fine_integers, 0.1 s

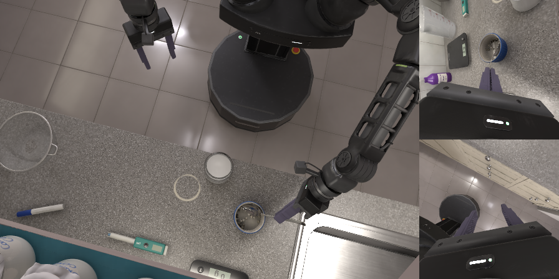R 432 -329 159, 14 11 -98, 65 -76 0, 66. L 766 105 82, 55 -36 -75, -69 29 -66, 2. Camera 799 -90 968, -21 -5 -98, -25 97 0
43239,-32855,15891,-28855,-10584,-2570,6575,76637,10460,8216,-14361,22755,-9281,156

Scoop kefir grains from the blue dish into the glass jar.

43220,-32918,15886,-28851,-10582,-2576,6575,76116,9147,9167,-15765,22177,-7501,0
